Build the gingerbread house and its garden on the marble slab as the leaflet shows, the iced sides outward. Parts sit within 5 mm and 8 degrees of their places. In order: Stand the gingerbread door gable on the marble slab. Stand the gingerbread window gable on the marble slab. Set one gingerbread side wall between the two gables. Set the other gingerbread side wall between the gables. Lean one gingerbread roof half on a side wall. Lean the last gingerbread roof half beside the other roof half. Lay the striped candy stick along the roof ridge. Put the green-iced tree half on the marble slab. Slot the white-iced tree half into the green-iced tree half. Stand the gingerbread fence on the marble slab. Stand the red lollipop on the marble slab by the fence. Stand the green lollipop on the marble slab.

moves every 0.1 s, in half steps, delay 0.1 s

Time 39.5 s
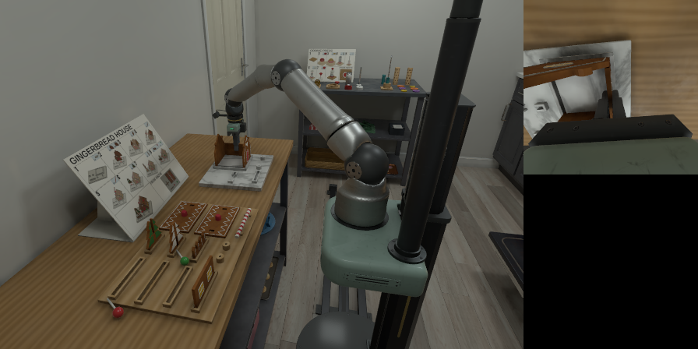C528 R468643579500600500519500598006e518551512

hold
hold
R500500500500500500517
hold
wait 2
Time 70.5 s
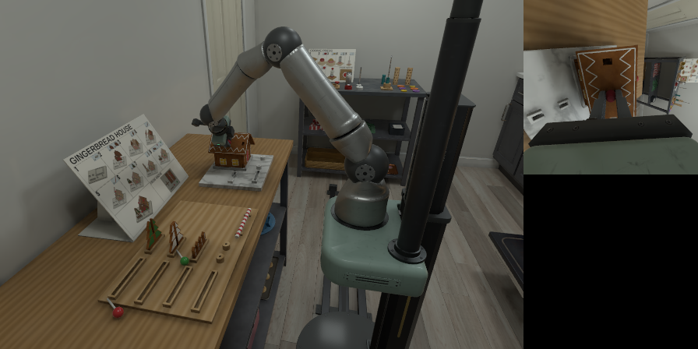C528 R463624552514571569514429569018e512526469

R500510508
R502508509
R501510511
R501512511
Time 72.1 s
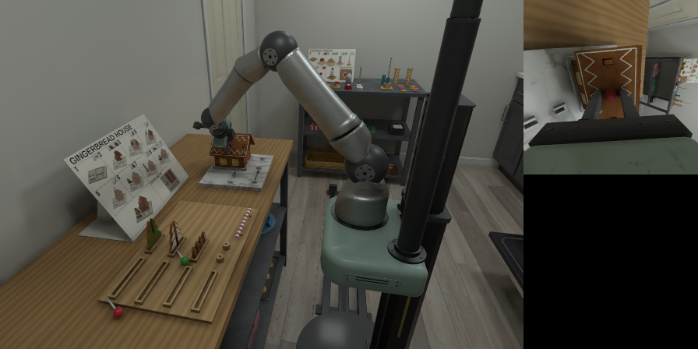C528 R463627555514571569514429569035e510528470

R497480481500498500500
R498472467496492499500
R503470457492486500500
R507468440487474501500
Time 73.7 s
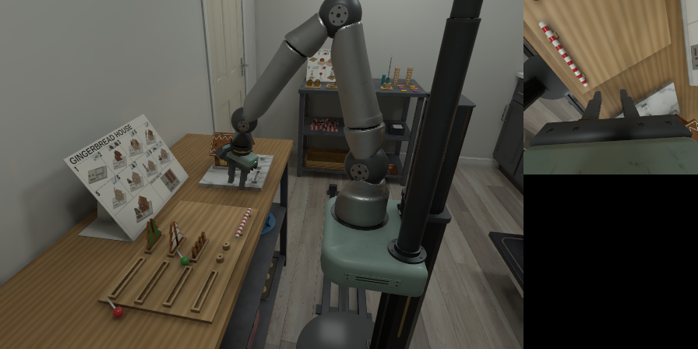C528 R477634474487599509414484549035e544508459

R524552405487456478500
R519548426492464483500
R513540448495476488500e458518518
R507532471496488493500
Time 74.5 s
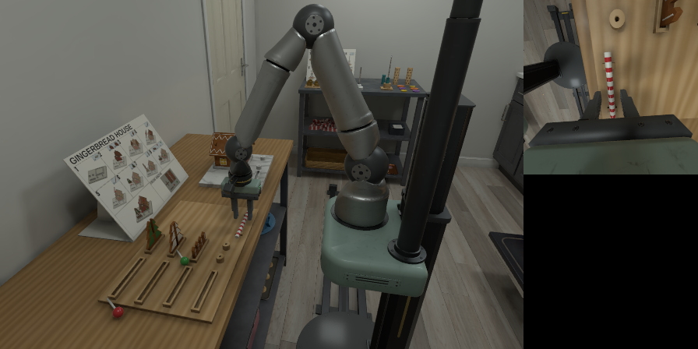C528 R481648455500600501402500521035e530514464

hold
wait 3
R500500502
hold
hold
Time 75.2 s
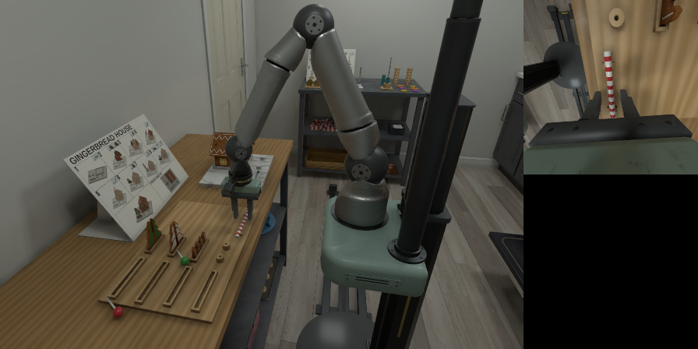C528 R481648456500600500402500521035e530514464

hold
R500510500498502501500
R500520500
R500522500
R500520500
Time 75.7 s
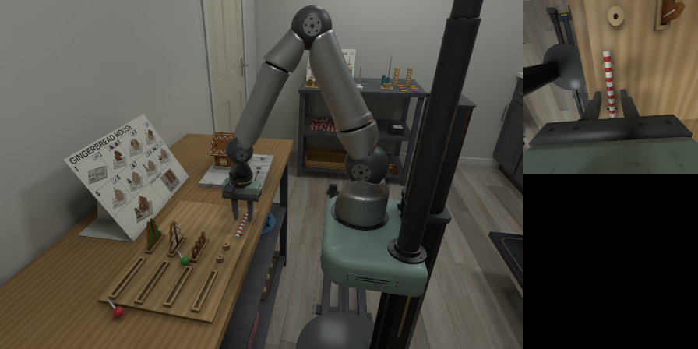C528 R481650456500600499403500522035e528515465

R500512500
R500504500
hold
R500500500500500500466
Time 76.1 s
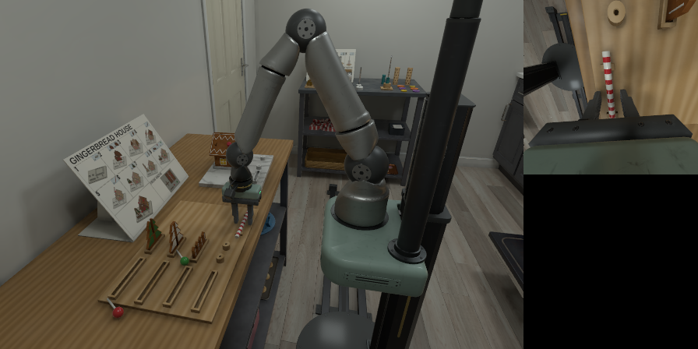C528 R481653456500600499403500522035e526516465

hold
hold
R500500500
hold
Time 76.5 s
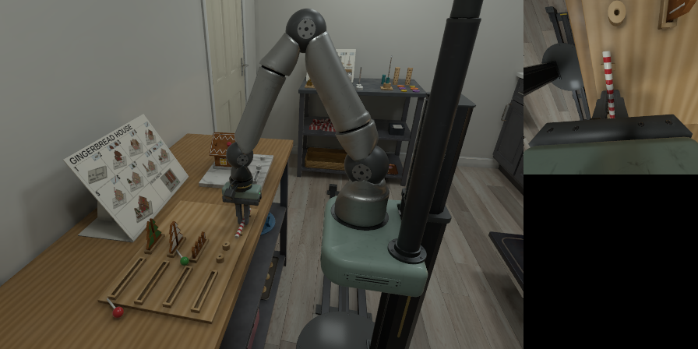C528 R481653456500600499403500522011e526516465

hold
R500488500
R499476504500502500500
R498474518500508500500
R495478536500516500500
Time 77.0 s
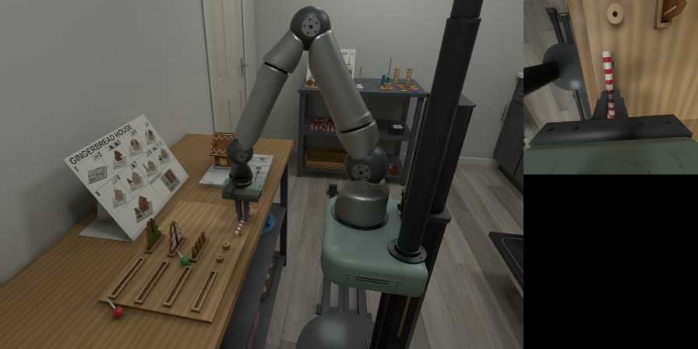C528 R481650457500600499403500524011e528515465

R492472564500526500500
R487464585500534500500
R485458601500540500500
R485454610500544500500
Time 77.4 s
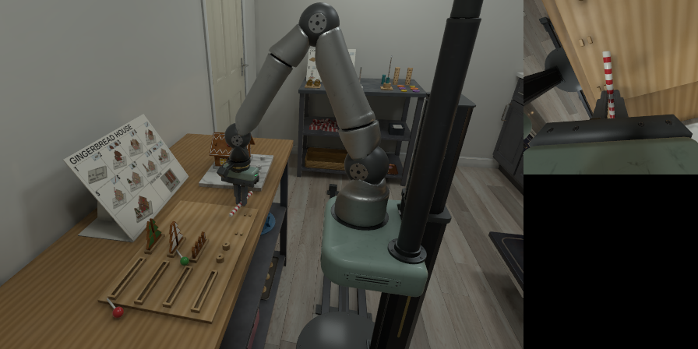C528 R478642475499600499412500548011e536513469

R484450613500546500500
R484450613500546498500
R484450612500546498500
R484450612502544500500
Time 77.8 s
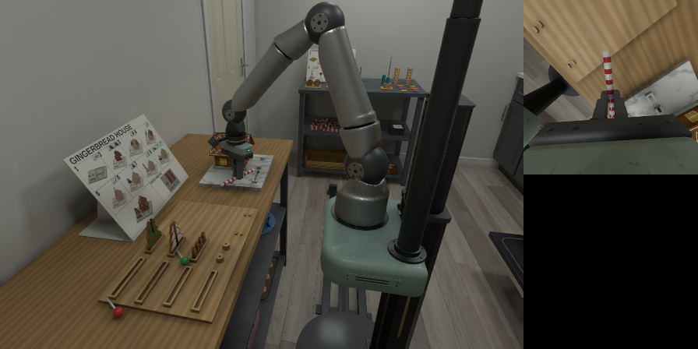C528 R475630500500600499435501576011e538513474

R484450613502544500500
R482450613500546500500
R482450611500546500500
R484450612500544500500
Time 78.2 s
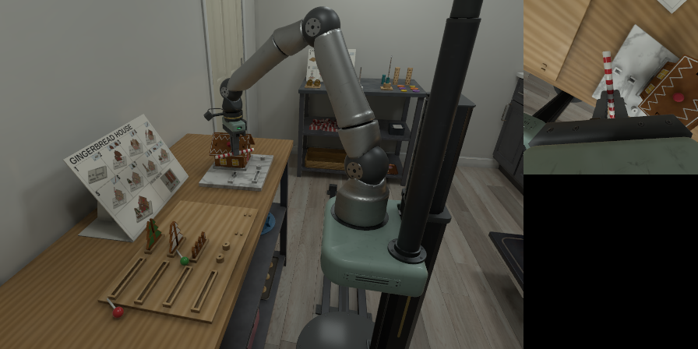C528 R472620522500600499461501592011e537515479

R484454613502546500500
R483462615502546500500
R484476612500544500500
R486492606500542500500
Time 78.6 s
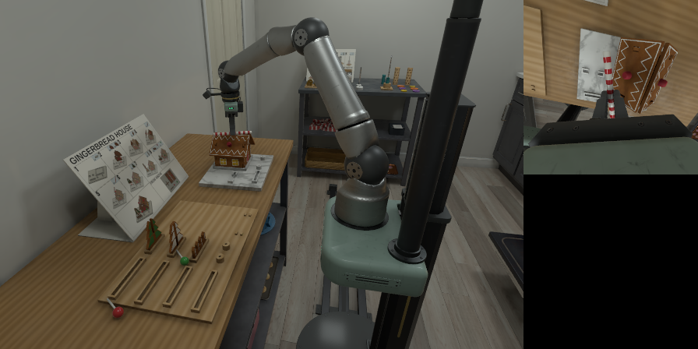C528 R468610551500600499499501600011e530524492

R487506583502534500500
R489514559502524500500
R496520532502514500500
R499524514
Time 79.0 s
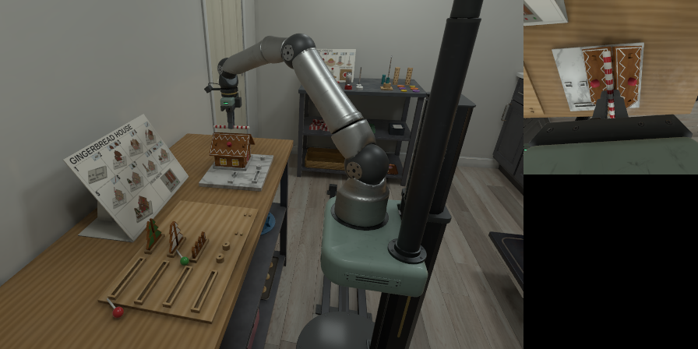C528 R466612564500600500518500598011e526532499

R500514502
R500506500
hold
hold
hold
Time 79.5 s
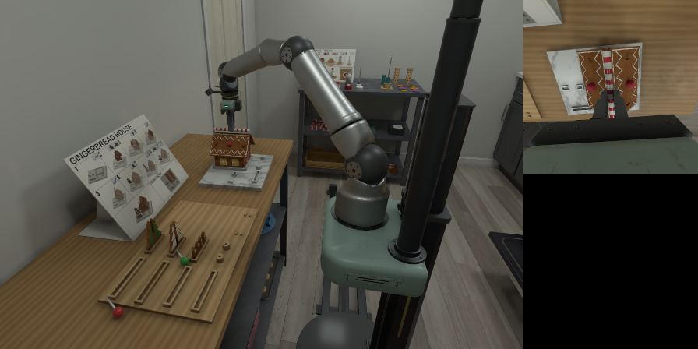C528 R466615565500600500519500598011e525533500

R500506500
R500514500500500502500
R500516500
R500512500
R500506500
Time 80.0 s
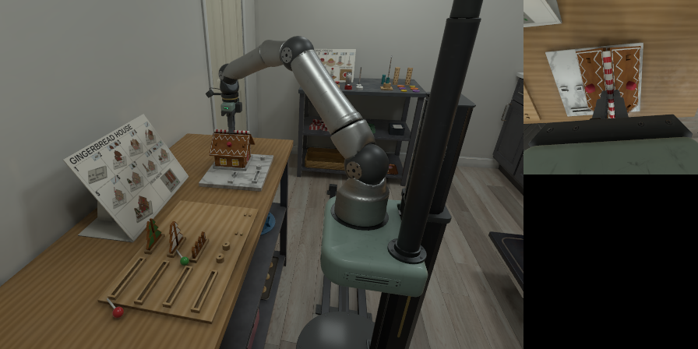C528 R466618565499600500519500598011e525534501

R500502500
hold
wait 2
R500500500500500500518
hold
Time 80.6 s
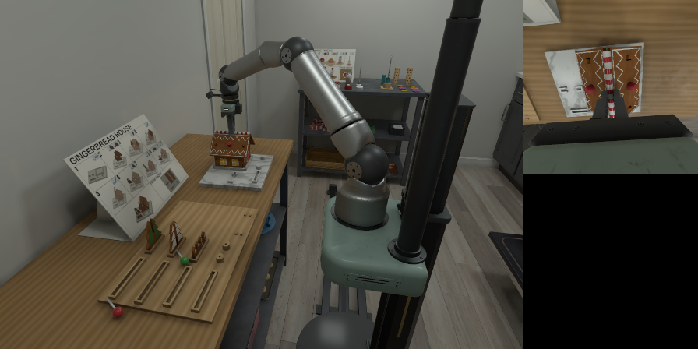C528 R466618565499600500519500598013e525534501

hold
hold
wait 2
R500488500
R499472498500498500506
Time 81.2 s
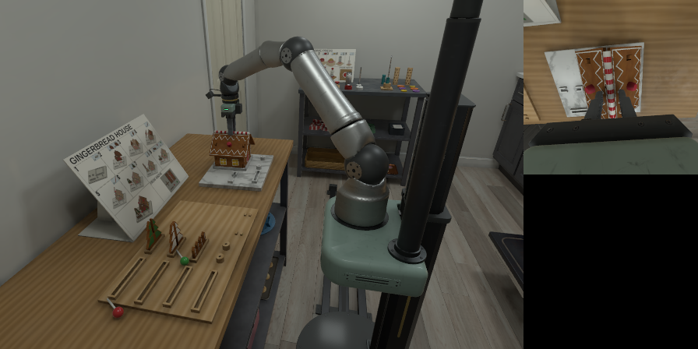C528 R466618565499600500519500598029e525534501

R494458482500494500500
R486452464500488500500
R478440441500480500500
R472434421500474500500
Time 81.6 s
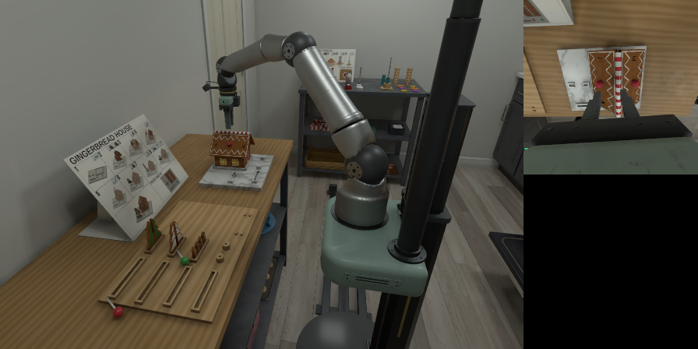C528 R463608559499600500512500599035e526530497

R467448403500468500500
R461470391499464498500
R458498390499462498500
R458518388500462500500
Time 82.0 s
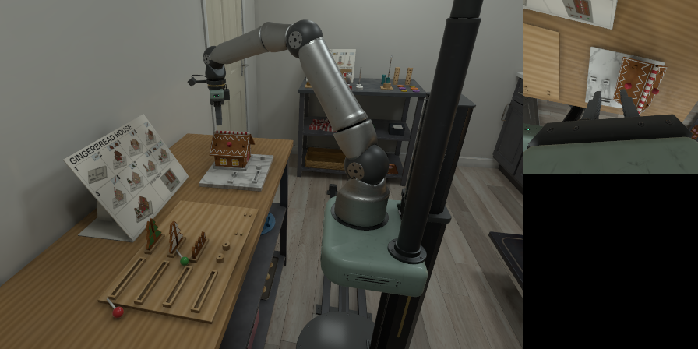C528 R455599537499600500487500599035e528523486

R460526389500462500500
R460528389500462500500
R460530389500464500500
R460530389500464500500
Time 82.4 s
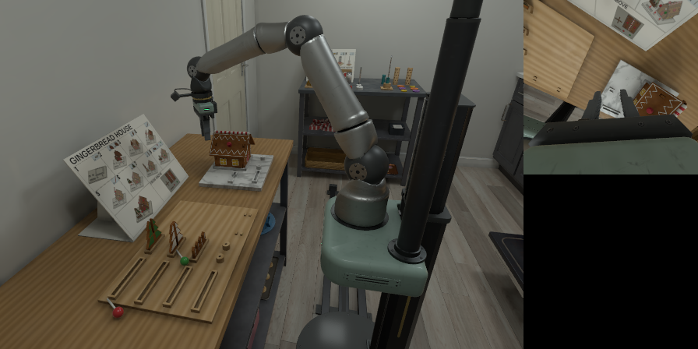C528 R445606509499600500456500590035e526519476

R460530389498462500500e480504483
R458530390498462500500e475508485
R460532389500464500500e470512480
R460530389500462500500
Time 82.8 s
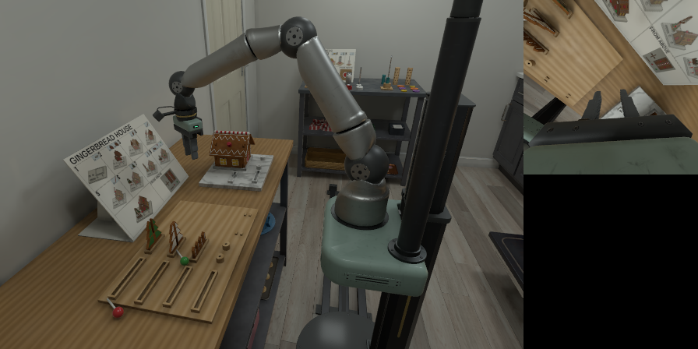C528 R436613485500600500432500573035e520521472

R460528389500462500500
R459530391500464500500
R460532389500464500500
R460530389500462502500
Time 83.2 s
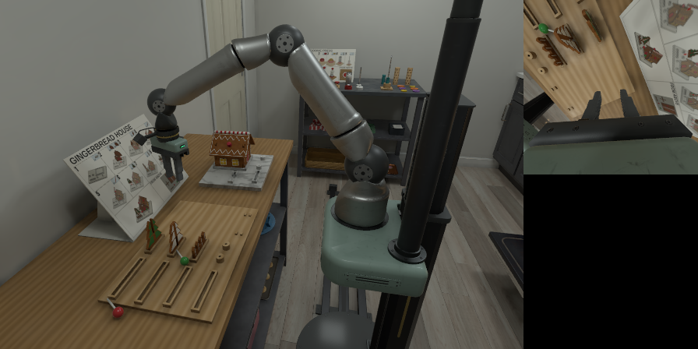C528 R428619460501600500414501551035e511526466

R459530393500464502500
R462530398500466500500
R470526416500472500500
R478520439500480500500
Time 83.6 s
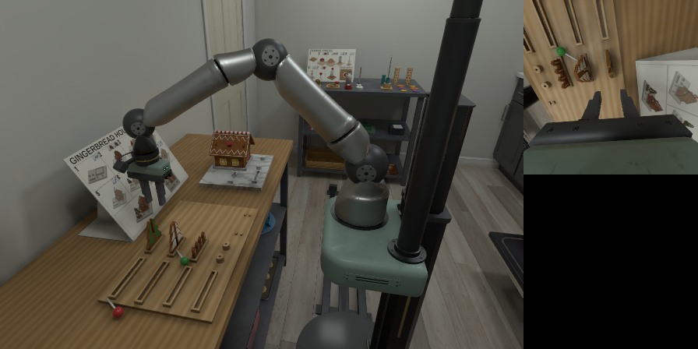C528 R420625440500600500404500529035e503532461

R488520466500488500500
R493522486500494502500
R499514496
hold
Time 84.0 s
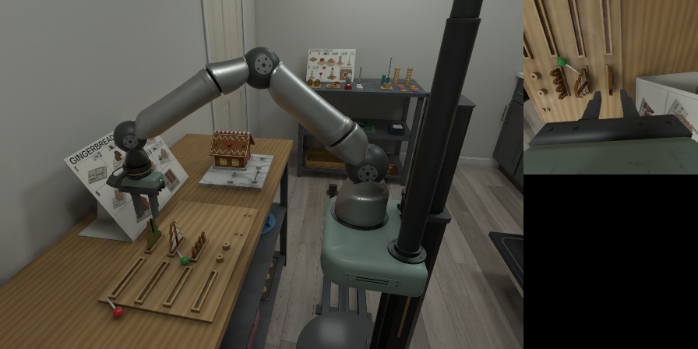C528 R418630433500600500402500521035e498536457

hold
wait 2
R500512502
R500528502
R500546500
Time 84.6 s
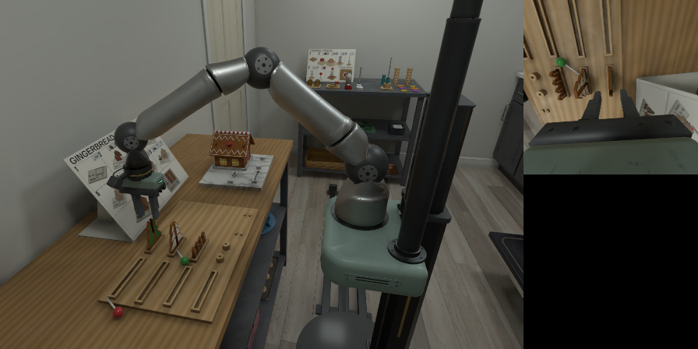C528 R418631433500600500402500521035e498536457

R500556498
R500548500
R500530500
R500514500500500500500
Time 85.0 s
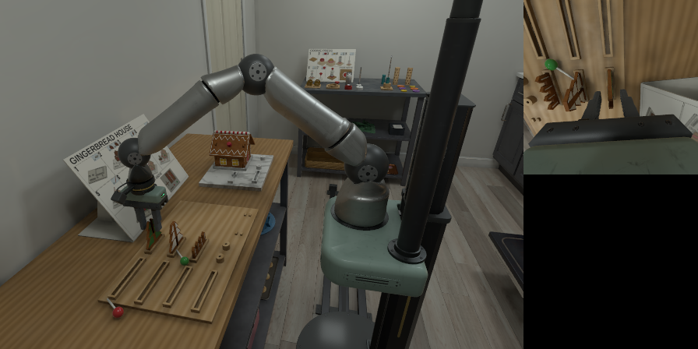C528 R418641433500600500402500521035e494540457

hold
hold
R500498500500500500466
hold
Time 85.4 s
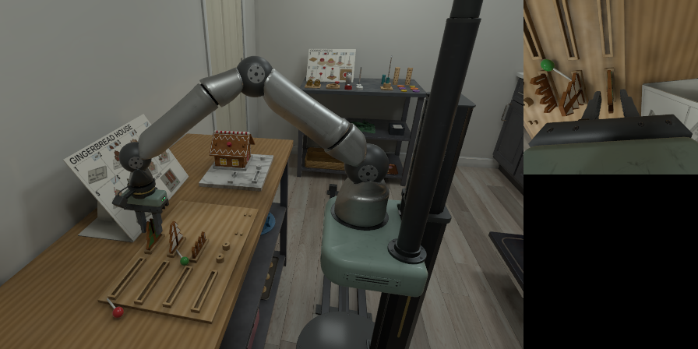C528 R418643433500600500402500521034e494541457

hold
hold
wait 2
R500486500
R501474502
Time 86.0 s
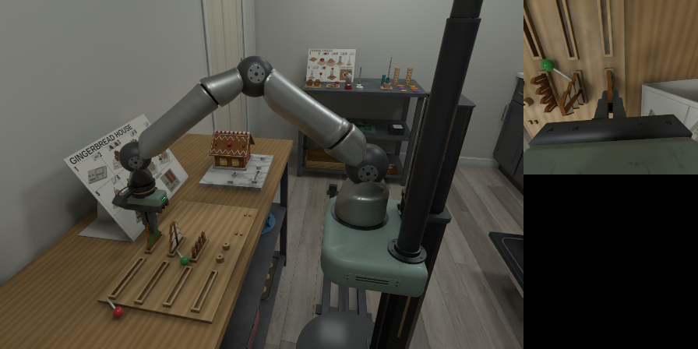C528 R418643433500600500402500521006e494541457

R508472517
R519478538
R533478566
R546476588
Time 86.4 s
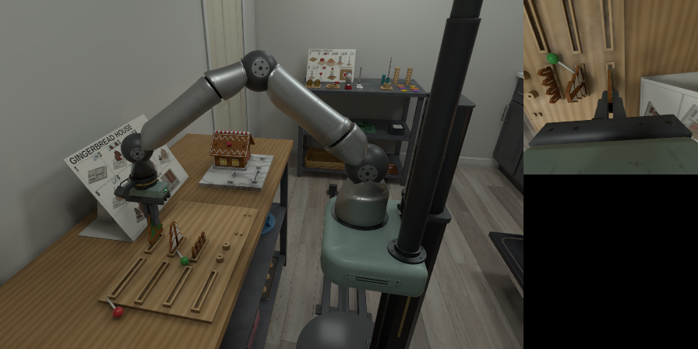C528 R421637439500600500402500521006e500535461

R555480602
R557484609
R557488611500498498500
R558490612
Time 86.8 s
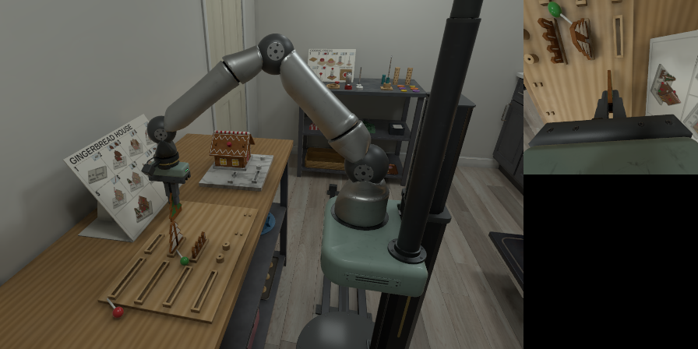C528 R432633462500600500402500521006e512527472

R559492610
R558492612
R557492611
R557492611500498500500
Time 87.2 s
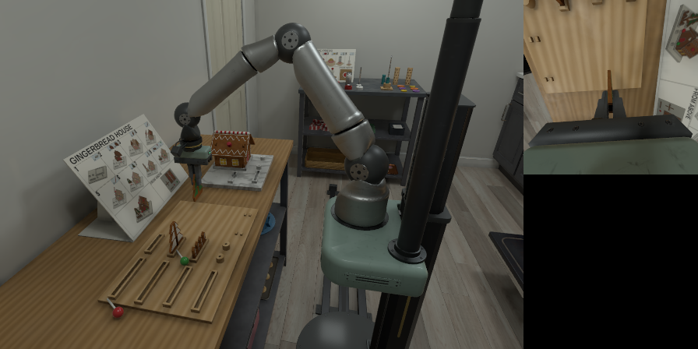C528 R445631487500600500402500520006e522523480

R558494612
R558498612
R557504609e536504544
R552510604
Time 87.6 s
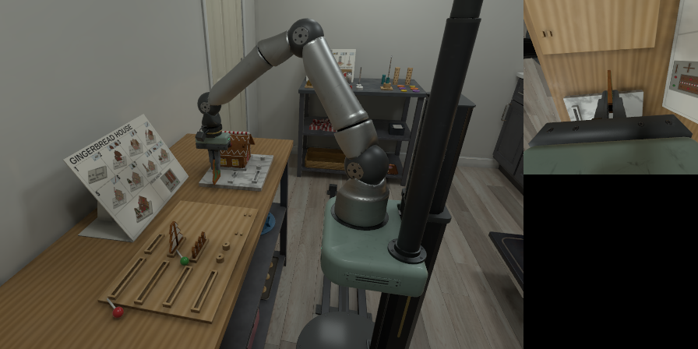C528 R457630509500600500402500520006e529522486

R543516585
R530520559
R516524533
R507526514
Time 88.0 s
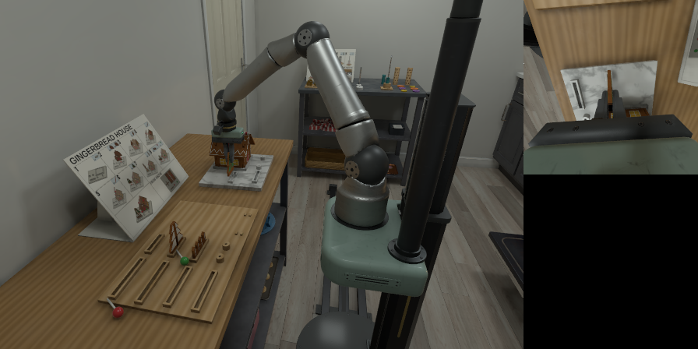C528 R466633527500600500402500520006e534524495

R503516503
hold
hold
hold
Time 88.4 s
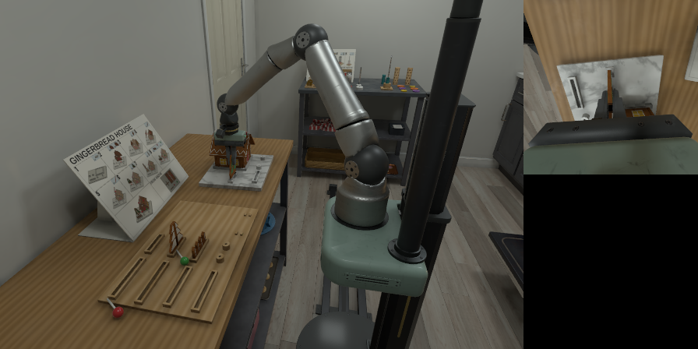C528 R467637529500600500402500520006e534525496

hold
R498506500500498500500
R498510500
R500512500
R500512500
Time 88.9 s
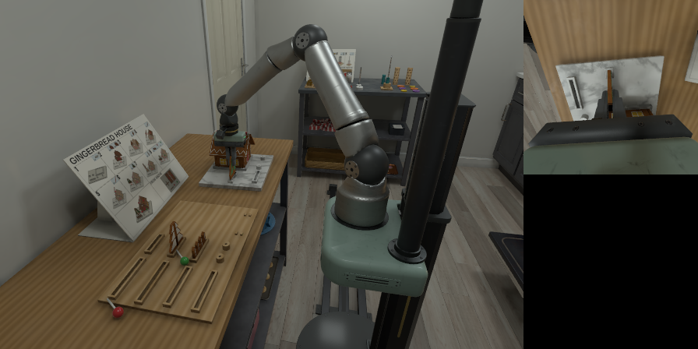C528 R467638529500600500402500519006e533526497

R500514500
R500514500
R500508500
R500502500
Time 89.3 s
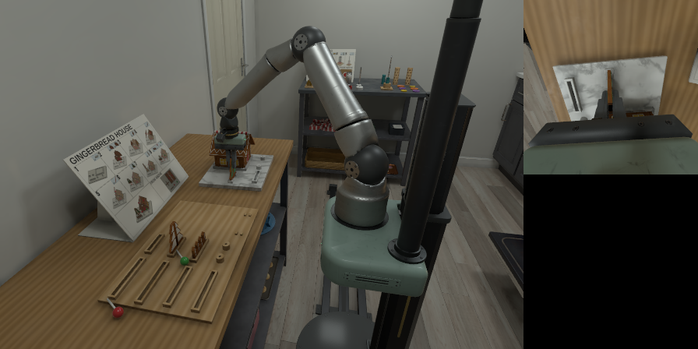C528 R467641529500600500402500519006e532527498

hold
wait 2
R500502500500500500517
hold
hold
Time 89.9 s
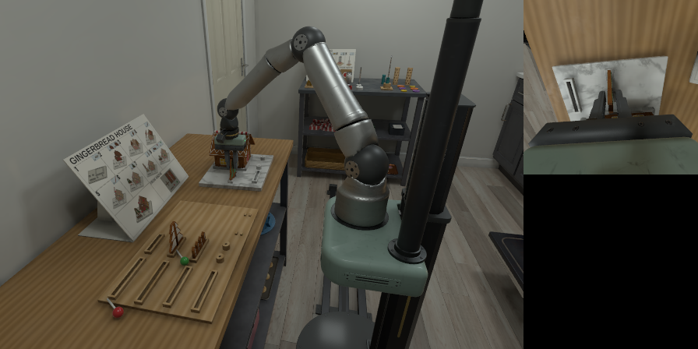C528 R467641529500600500402500519023e532527498

hold
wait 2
R500484500
R500466500
R499448496
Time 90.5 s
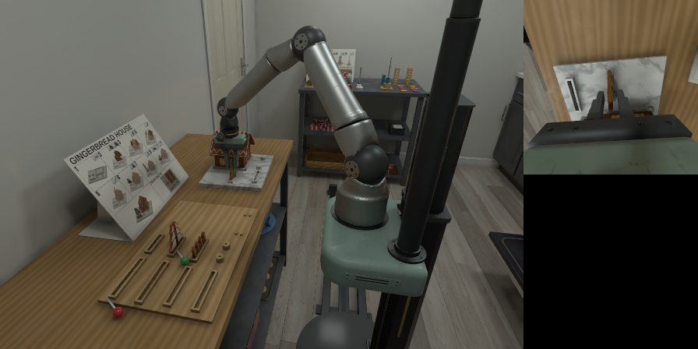C528 R467637529500600500402500519023e533526497

R497440487498500500511
R490452467
R480470441500500500500
R468478414
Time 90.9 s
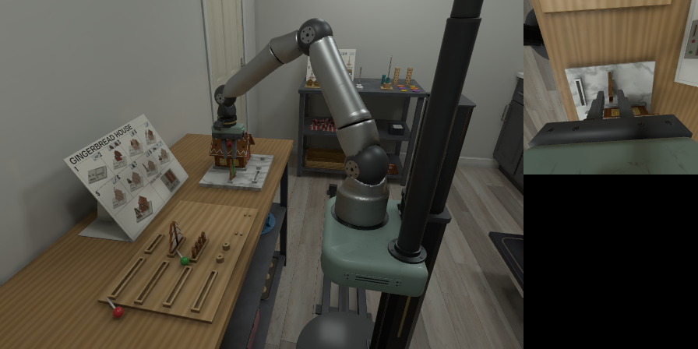C528 R465627522500600500402500519023e535521490

R463480392500502500500
R461488383
R460492381
R460494379
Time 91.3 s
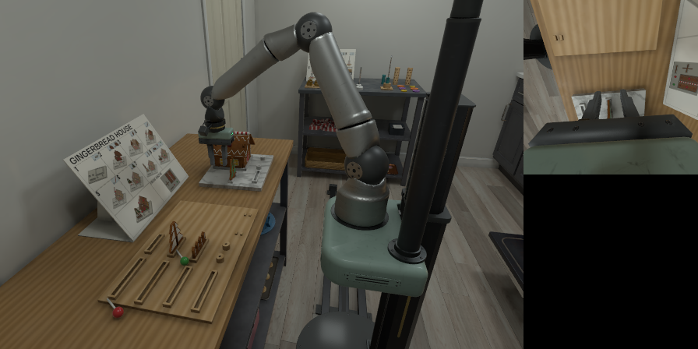C528 R456624496500600500402500520034e532518480

R460496379500502500500
R460496381
R460496381
R460498381
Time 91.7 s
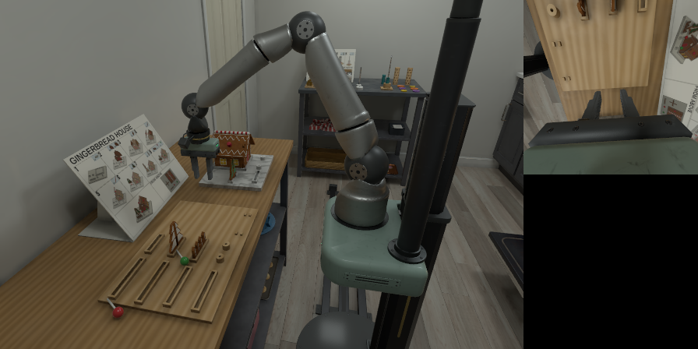C528 R448623469500600500402500521034e525518471

R460502381
R462506381500502502500
R463512385
R468516407
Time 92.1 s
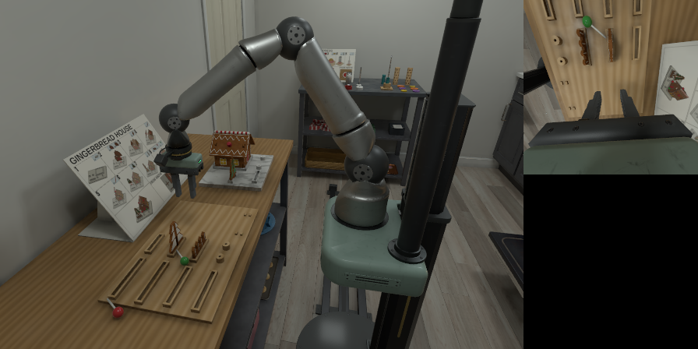C528 R440624446499600500402499522034e518520465

R476522432
R489522462
R496522484
R499514496
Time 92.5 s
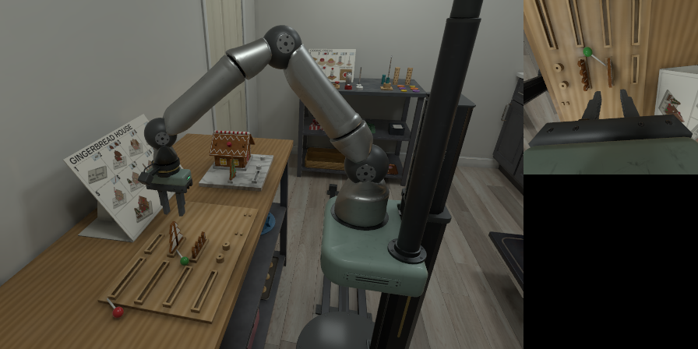C528 R436629433499600500402499522034e510525459

hold
R500500500
hold
hold
R501514502500502500500
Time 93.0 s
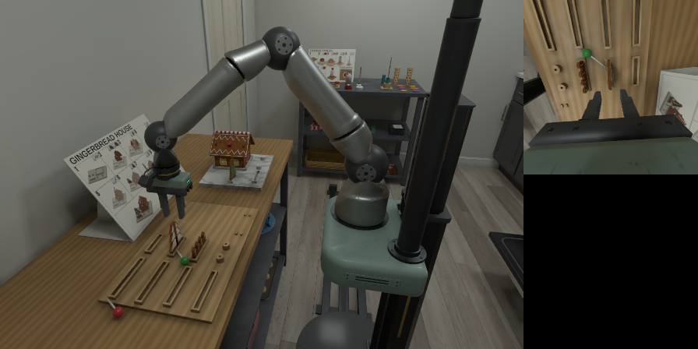C528 R436630433499600500402499522034e510525459

R501532502500504500500
R500552500
R498562500
R498554501
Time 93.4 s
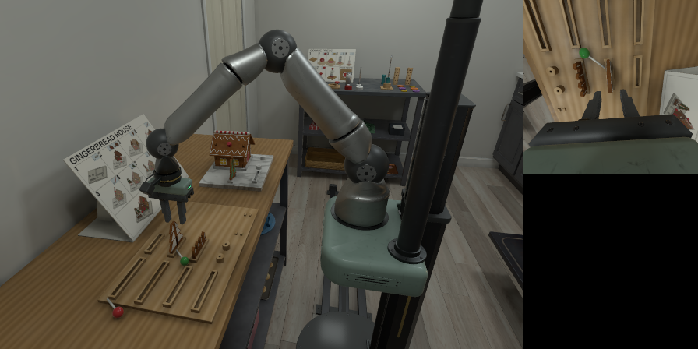C528 R436638433499600500403499523034e505529459

R500534500
R502514499
hold
hold
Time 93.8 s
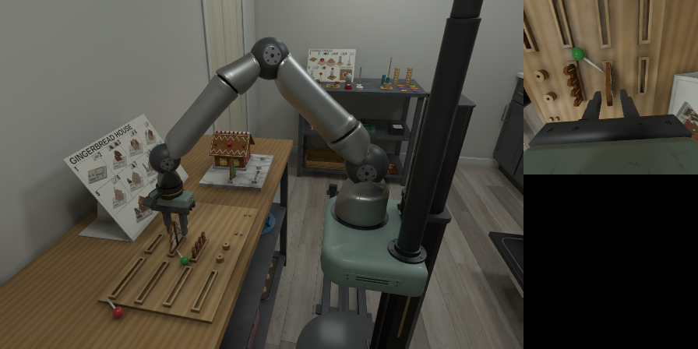C528 R436645433499600500403499523034e503531459

R500500500500500500466
hold
hold
hold
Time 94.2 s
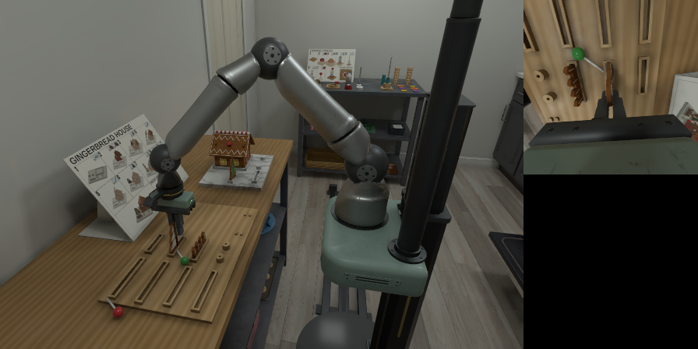C528 R436645433499600500403499523006e503531459

hold
hold
R500486502
R499474504500502500500
R504472516500508500500
